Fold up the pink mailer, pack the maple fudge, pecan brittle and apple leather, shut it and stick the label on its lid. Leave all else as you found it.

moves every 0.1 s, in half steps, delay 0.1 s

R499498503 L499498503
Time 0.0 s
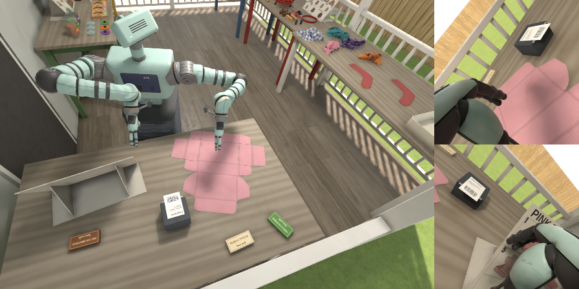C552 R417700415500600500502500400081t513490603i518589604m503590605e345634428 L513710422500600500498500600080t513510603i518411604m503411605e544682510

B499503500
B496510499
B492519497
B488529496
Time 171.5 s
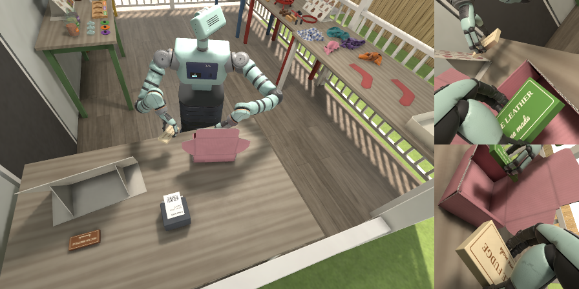C552 R449718439485595473588500452051t513506605i518570605m503570605e400727498 L519723441501600497598500517051t513493604i518430605m503430605e595692492

L509528495
L503508501497502499500
hold
hold
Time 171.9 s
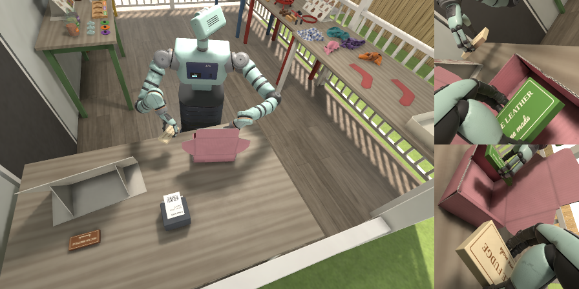C552 R449718439485595473588500452051t513506605i518570605m503570605e400727498 L522729440500600496600500508051t513493604i518430605m503430605e595695492

hold
hold
L498496501t500482498m501507499
hold
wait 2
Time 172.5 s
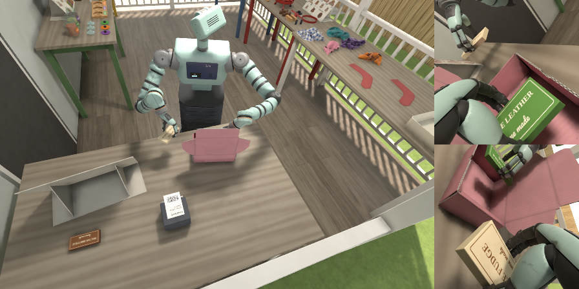C552 R449718439485595473588500452051t513506605i518570605m503570605e400727498 L522729439500600496600500508051t512493604i518430605m504430605e594695492

L501526502
L501554502
L499566503
L499568503500500500500
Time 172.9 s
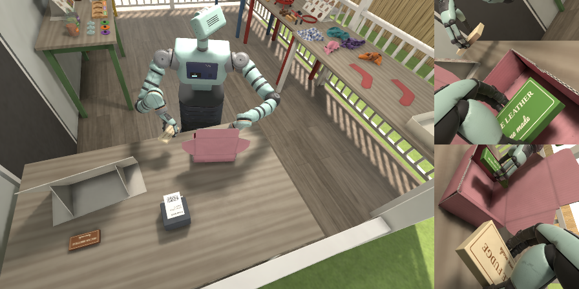C552 R449719439485595473588500452051t513506605i518570605m503570605e400727498 L522735439500600496600500508051t512493604i518430605m504430605e594699493

L499558503
L501544502
L501530502
L499522503
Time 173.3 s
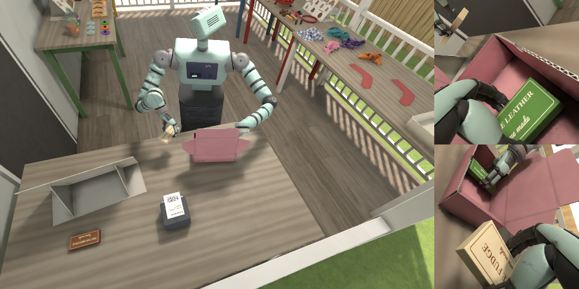C552 R449718439485595473588500452051t513506605i518570605m503570605e400727498 L522749439500600497600500508051t512493604i518430605m504430605e592707496

L499512503
hold
hold
Rt499517499i499489499m501493499 Lt501487499i500508499m500505499
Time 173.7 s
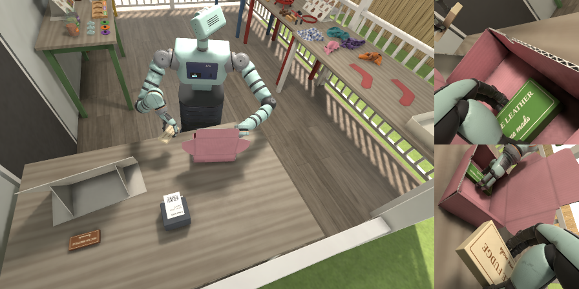C552 R449718439485595473588500452051t513506605i518570605m503570605e400727498 L522752440500600497600500508051t512493604i518430605m504430605e591708496

Lt500496500i500503500m500502500
Lt500501500i500499500m500499500
Lt500501500i500499500m500499500
Lt500501500i500498500m500498500
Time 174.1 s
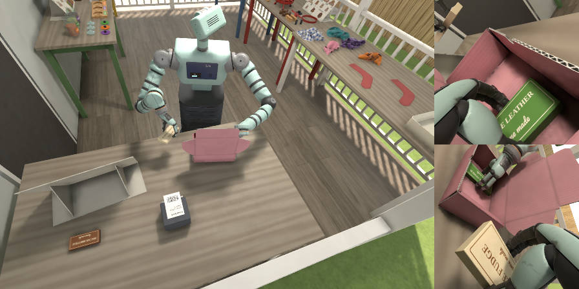C552 R449719439485595473588500452051t512506605i517569605m504570605e400727498 L522752440500600497600500508053t512494604i518429605m504429605e591708496

Lt500502500i500497500m500497500
Rt502517498 Lt500505500i500494500m500494500
Lt500510500i500489500m500489500
Lt501510500i500490500m500490500
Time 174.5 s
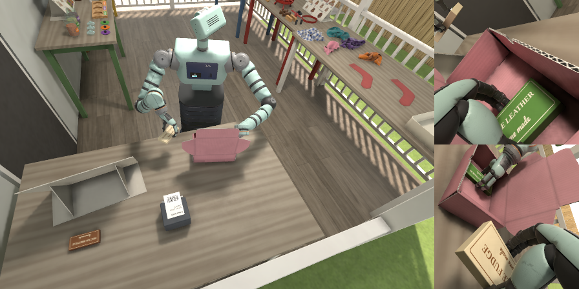C552 R449718439485595473588500452051t512506605i517569605m504570605e400727498 L522752440500600497600500508059t512497604i518425605m504426605e591708496

Lt501506500
L501498502
hold
hold
hold
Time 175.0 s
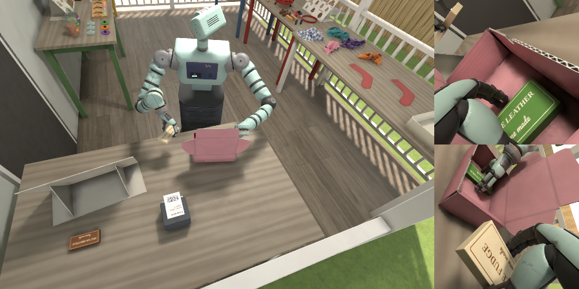C552 R449719439485595473588500452051t513506604i517570605m504570605e400727498 L522752440500600497600500508078t513506604i518415605m504416605e591708496

L501492502
L500460500
R505498502500498500500 L498422501
R537500502500488500500 L501402502
R572504501500476500500 L509396504500498500500
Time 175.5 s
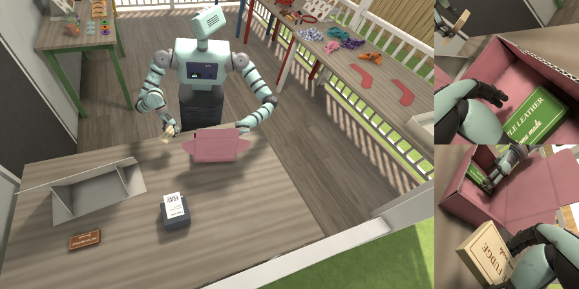C552 R451719439485595472589500454051t513506604i517569605m504570605e402727497 L522740439500600496600500508078t513506604i518415605m504416605e594700494

R595504501500468500500e562502476 L535412511503492501500
R604506501500466500500e572504475 L566434520503484501500
R606506502499466498500e571500477 L590460526503480501500
R606506502499464498500e571494477 L600482530503478501500
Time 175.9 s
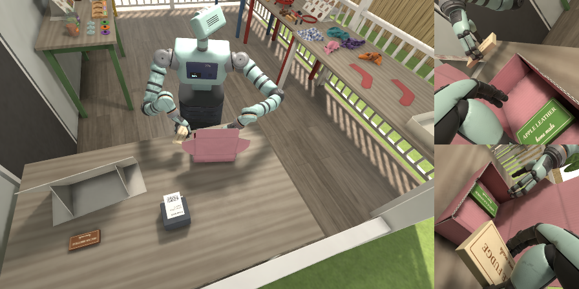C552 R469720438491595471596501473051t513506604i517569605m504570605e413727493 L529724442501600497599500515078t513506604i518415605m504416605e601692497

R606506500497464499500e573490481 L603490531503476501500
R602510502497466499500e560482481 L603492531504474500500
R577528501499474498500e533488490 L598492529504476500500
R546544502499482498500e512502501 L582494526503480501500
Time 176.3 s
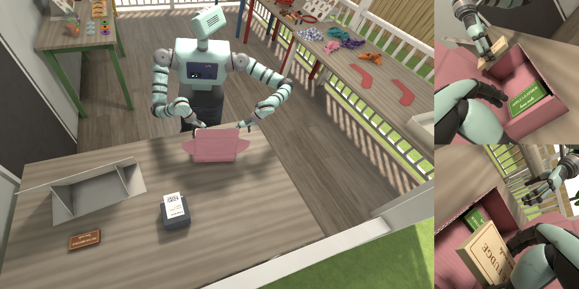C552 R496724438500595469600501502051t513506604i517570605m504570605e429724488 L555721449500600499594501535078t513506604i518415605m504416605e617683518

R521530503e501506502 L546496515502488499500
L514496506
hold
R496498502
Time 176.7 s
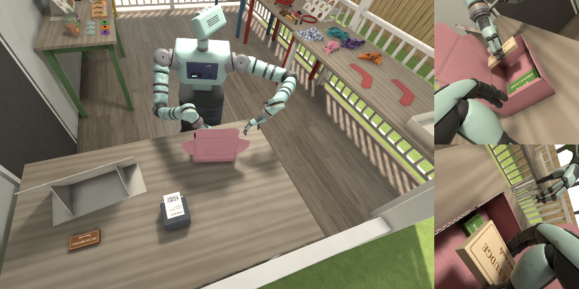C552 R500729438502595469600500508051t513506604i517569605m504570605e429724488 L564720451500600500591500542078t513506604i518415605m504416605e619680523

hold
hold
R496498500
hold
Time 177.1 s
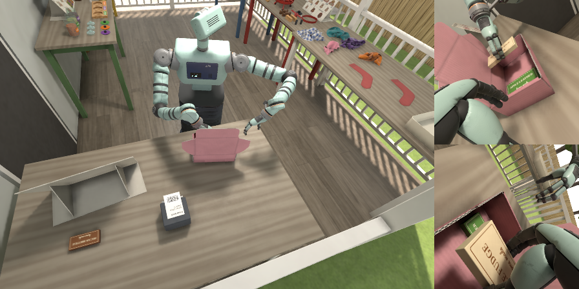C552 R500729438503595469600500508051t513506604i517569605m504570605e429724488 L564720451500600500591500542078t513506604i518415605m504416605e619680523

R496498502
hold
hold
R498526501
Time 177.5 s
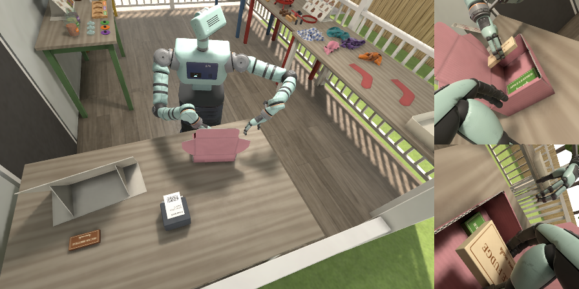C552 R500729438503595469600500508051t513506604i517569605m504570605e429725488 L564720451500600500591500542078t513506604i518415605m504416605e619680523

R498554501e491520518
R499566503e482518518
R497568504
R496558502
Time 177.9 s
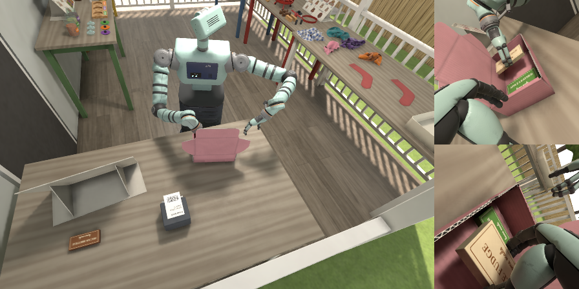C552 R499744438503595469600500508051t513506604i517569605m504570605e426729492 L564720451500600500591500542078t513506604i518415605m504416605e619680523

R498544501
R499530503
R499522503
R499510503
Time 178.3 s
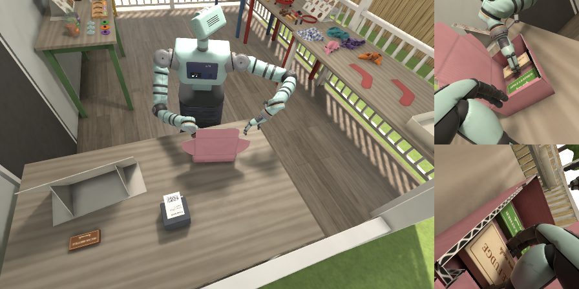C552 R499752438503595469600500508051t513506604i517569605m504570605e426732496 L564720451500600500591500542078t513506604i518415605m504416605e619680523

hold
hold
L498498501
Le496536496
Le490568494
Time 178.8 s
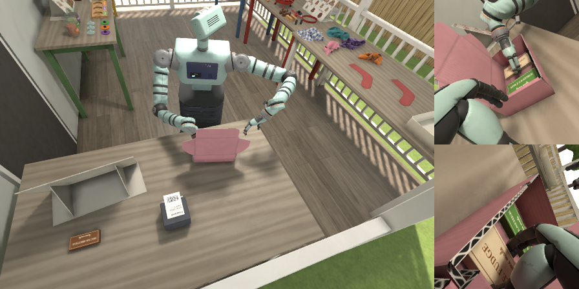C552 R499752438503595469600500508051t513506604i517569605m504570605e426732496 L564720451500600500591500542078t513506604i518415605m504416605e619680523

Le483580493
Le476580488
Le468584485
Le461580481
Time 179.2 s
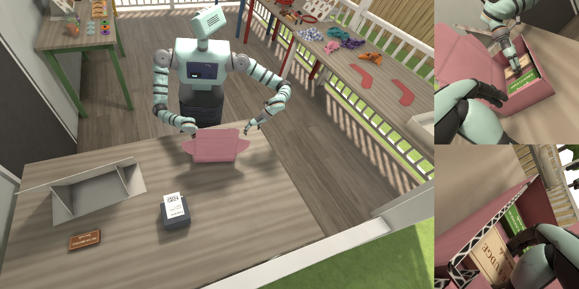C552 R499752438503595469600500508051t513506604i517569605m504570605e426732496 L564720451500600500591500542078t513506604i518415605m504416605e616696522

Le465558484
hold
hold
hold
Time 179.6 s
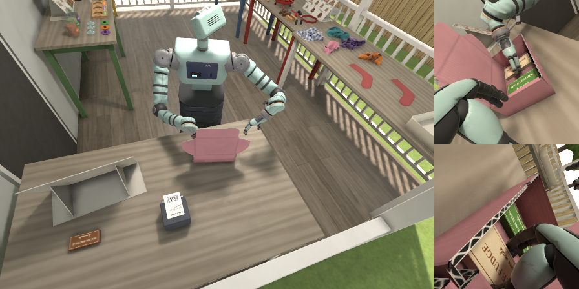C552 R499752438503595469600500508051t513506604i517569605m504570605e426732496 L564720451500600500591500542078t513506604i518415605m504416605e609709519

hold
R498500501t500511500i501494500m499496500 L514482506499486503500
Rt500502500i500499500m500499500 L529466512499470507500e520492530
Rt500499500i500501500m500501500 L535462516498464510500e521492537
R499494503t500499500i500502500m501502500 L537462515498464510500e522488538
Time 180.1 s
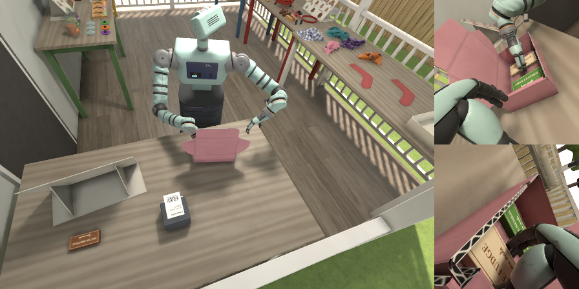C552 R499752438503595469600499508053t513505604i517570605m503570606e426732496 L568716453496600499583504555078t513506604i518415605m504416605e613707525

R500466500t500498500i500503500m500502500 L534462514499464507500e521484537
R500434500t500498500i500503500m500503500 L534462514499464507500e517484534
R499414503t500493500i500508500m500508500 L534460514497466508500
R495406503t500490500i500510501m500512500 L532462515498466510500
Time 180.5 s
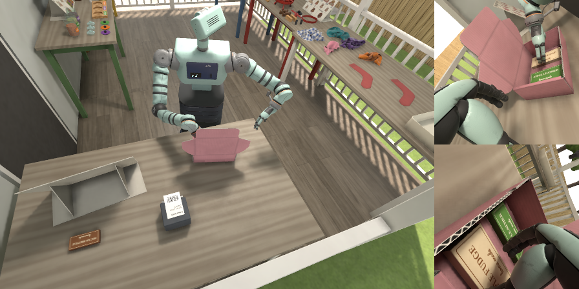C552 R499743438503595469600500508058t513503604i517573605m504573605e426727491 L576707455490599496564509576078t513506604i518415605m504416605e617704533

R479410504t500492500e487462466 L534462514500464509500
R460422505i501506500e474466475 L534462514499464507500
R435446508e452478489 L532462515497466508500
R416468511e435490504 L532462515499466507500
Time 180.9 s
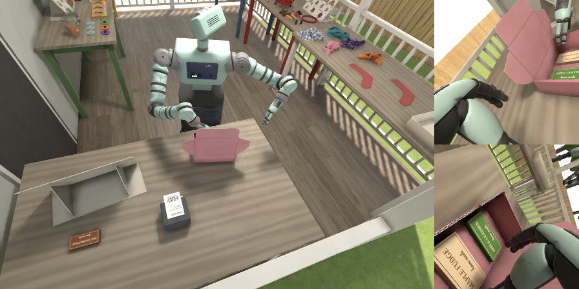C552 R493724439503595468600500508078t513494604i517584606m504584606e419721486 L584699458485598491540514590078t513506604i518415605m504416605e620700541

R407480511e429494514 L532462515499464507500
R404484510e428494521 L532460515499464507500
R412486511e435492522 L534462514499464507500
R424490509e445492519 L534462514497464508500
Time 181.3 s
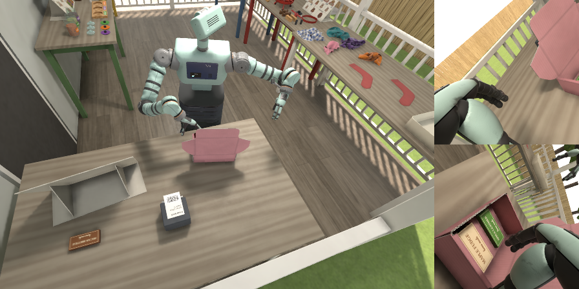C552 R476720441503595468600499508078t513494604i518585606m504584605e407720489 L590692461482597487517516597078t513506604i518415605m504416605e622696545

R456494506 L532462515497466508500
R484498504 L534464514499466507500
L535462516499464507500
L533462517499464507500
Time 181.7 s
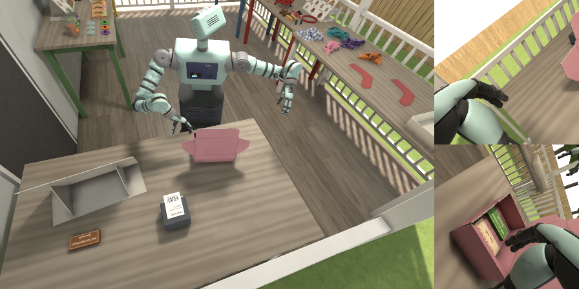C552 R465719442503595469600500508078t513494604i518585606m504584605e399719492 L598684463480596480489518598078t513506604i518415605m504416605e623691550

L532462515499464507500
L534462514497464508500
L534462514497464508500
L532462515499464507500
